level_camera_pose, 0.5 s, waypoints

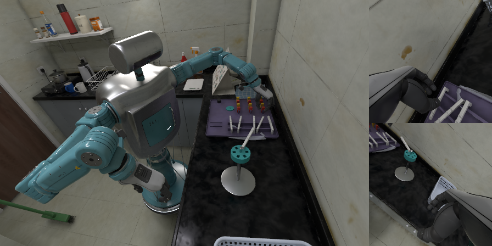R -162 453 259, -24 97 9, 95 26 -20, 52, tips 15 14 124, 21 80 125, 4 80 125. L 357 591 791, 1 100 1, -83 0 55, 20, tips 15 -29 125, 24 -64 126, 6 -64 125. Base. Camera 766, -9 62 78, 99 14 0
R459613315476597509595526480052t500500500i500500500m500500500 L589648448501600501417500555020t500500500i500500500m500500500 B500500500

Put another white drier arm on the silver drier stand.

L593679448500600497410501543020
